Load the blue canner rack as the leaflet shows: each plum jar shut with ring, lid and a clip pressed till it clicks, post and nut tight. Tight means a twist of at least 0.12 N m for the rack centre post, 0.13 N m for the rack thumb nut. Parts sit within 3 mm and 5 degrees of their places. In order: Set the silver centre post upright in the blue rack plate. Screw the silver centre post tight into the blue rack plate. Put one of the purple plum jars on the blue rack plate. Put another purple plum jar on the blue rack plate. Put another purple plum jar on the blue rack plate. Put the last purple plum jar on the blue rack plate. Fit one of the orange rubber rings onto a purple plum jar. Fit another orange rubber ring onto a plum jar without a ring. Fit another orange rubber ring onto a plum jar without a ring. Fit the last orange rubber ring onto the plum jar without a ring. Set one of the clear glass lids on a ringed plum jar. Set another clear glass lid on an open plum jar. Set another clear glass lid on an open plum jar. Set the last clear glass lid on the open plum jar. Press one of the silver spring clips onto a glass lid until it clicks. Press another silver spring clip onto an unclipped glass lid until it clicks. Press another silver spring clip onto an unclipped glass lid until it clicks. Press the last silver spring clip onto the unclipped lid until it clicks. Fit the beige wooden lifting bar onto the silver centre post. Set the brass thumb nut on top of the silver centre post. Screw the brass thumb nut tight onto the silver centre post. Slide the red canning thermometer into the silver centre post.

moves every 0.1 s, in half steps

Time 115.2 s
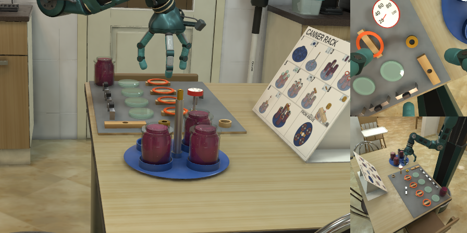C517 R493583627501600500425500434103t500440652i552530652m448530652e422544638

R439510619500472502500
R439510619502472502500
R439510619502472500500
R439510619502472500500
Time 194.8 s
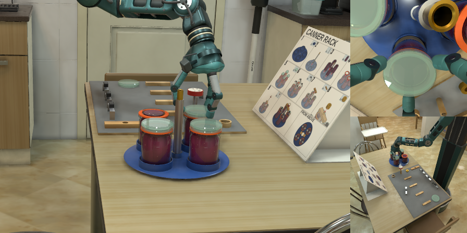C517 R517598582500600500447500585066t500460652i537521652m465520652e448535625

Ri501500500m499500500
R500500500t500499500i501501500m499501500
R500490502500498500500t500499500i502501500m499501500
R499474504t500498500i502501500m498501500
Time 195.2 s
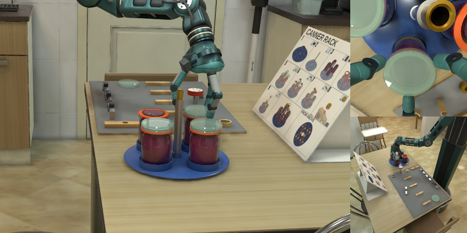C517 R517597582500600500448500585070t500457652i539523652m463521653e448535625

R493466516500498500500t500491500i507504500m492504500
R488464533500496502500t500486500i511507500m488507500
R480472557500494502500i509505500
R472486580500492500500t500493500
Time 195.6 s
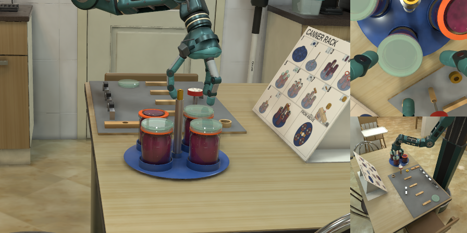C517 R515590589500600499445500584093t500445652i548528652m453527653e444537629

R464496600500490500500
R458498616502488500500
R457500620502486502500
R455504622502486502500
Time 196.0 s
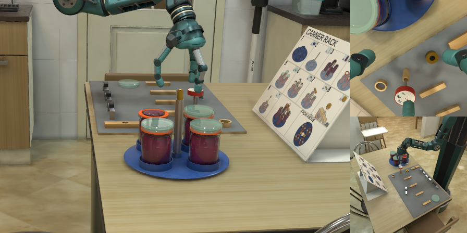C517 R506589613500600499438501579097t500443653i549529652m451528653e431542638

R455506622500488500500
R455510622500488500500
R457514622502488502500
R457520620502488502500
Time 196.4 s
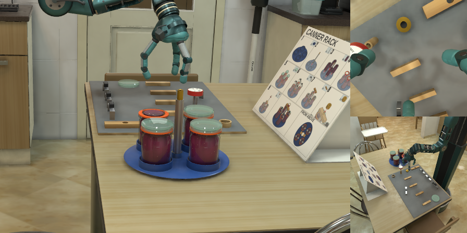C517 R496591639500600499431501573097t500443653i549529652m451528653e420544643

R457524620502488502500
R457526620502486502500
R457526622502486502500
R457526622502488502500
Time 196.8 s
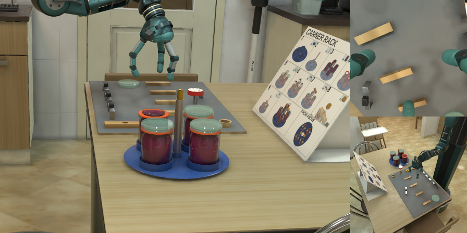C517 R487596664500600499424501565097t500443653i549529652m451528653e416544644

R459526621502488502500
R459526621502488502500
R457526622502488502500
R457526622502488502500
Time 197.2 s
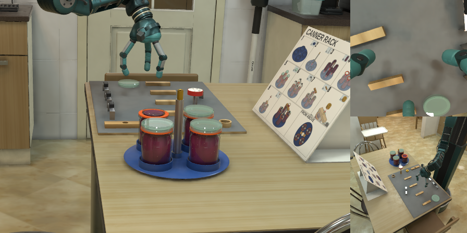C517 R478601690500600499419501559097t500443653i549529652m451528653e420544651

R457526622502488502500
R457524620502488502500
R463522607502488500500
R468518591502490500500
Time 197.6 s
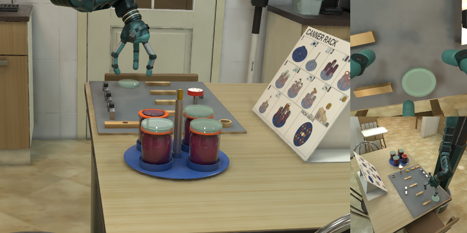C517 R469607715500600499414501551097t500443653i549529652m451528653e424540666

R476512569502492502500
R484508546
R491504526
R496502511500498500500
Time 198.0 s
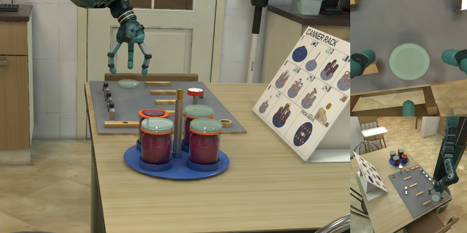C517 R465609726500600500412500548097t500443653i549529652m451528653e425537675

hold
hold
hold
R500534500t500506500i495497500m505497500
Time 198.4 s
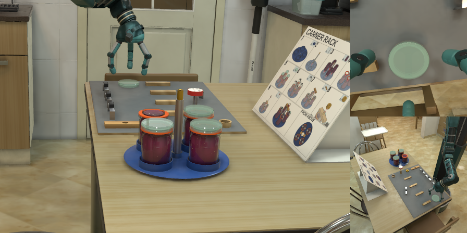C517 R465610726500600500412500547097t500443653i549529652m451528653e425537675

R500564500502500502500t500511500i490494500m509495500
R500556500t500512500i489494500m510494500
R500532500t500511500i489494500m510494500
R500512500t500504500i497499500m503498500
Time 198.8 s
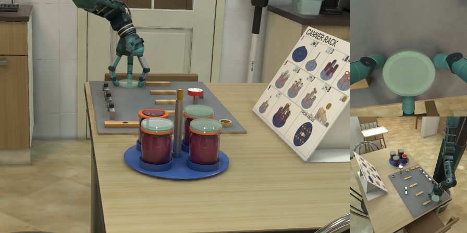C517 R465620726499600500412499547072t500456653i538522652m461522653e427535678

Rt500505499i494496499m507496499
R498504498t500510498i487492497m513492497
Rt500516496i480488494m520488494
hold
hold
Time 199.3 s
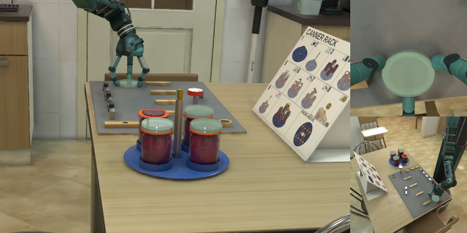C517 R464620726500600501412499547066t500458652i536521652m464521652e427535679

R501492496
R502480487500502500500
R505472473500504500500
R509472451500506500500
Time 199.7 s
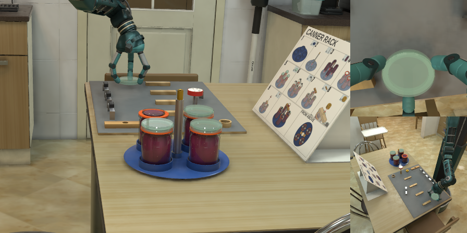C517 R465616722499600500413499549066t500458652i535520652m464521652e426537674

R512482424500510500500
R516494401500512500500
R519500385500514500500
R522500378500514500500
